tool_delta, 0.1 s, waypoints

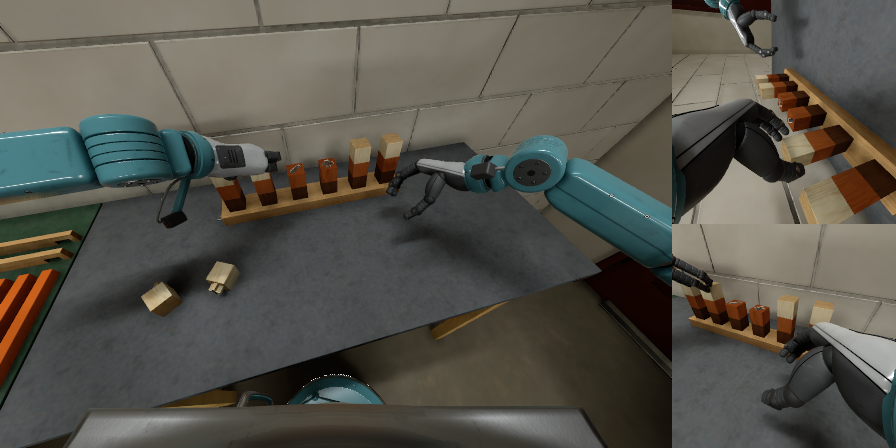R 140 356 334, -58 80 -18, -29 0 96, 59, tips 15 10 124, 21 84 125, 4 84 125. L -174 301 375, -21 69 70, -96 -1 -28, 50, tips 15 -14 124, 21 -79 125, 4 -79 125. Base. Camera 459, 0 79 61, 100 0 0

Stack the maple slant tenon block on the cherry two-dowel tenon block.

R506510507497504503499t500500500i500500500m500500500 L538565467490533487503t500501500i500497500m501498500 B500500500
